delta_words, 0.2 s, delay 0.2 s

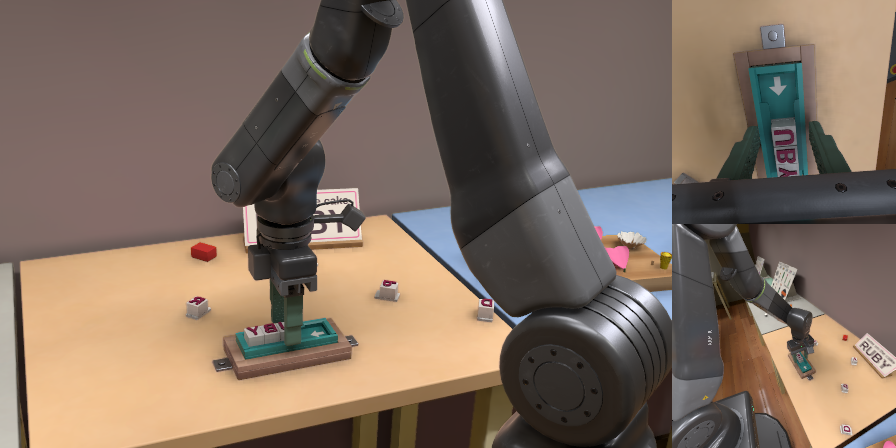R -50 539 903, 0 100 0, 35 0 -94, 49. Base. Camera 587, 1 40 92, 100 -3 0

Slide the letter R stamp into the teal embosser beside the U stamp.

R left 28 up 45 away 22 cw 14 B500500500
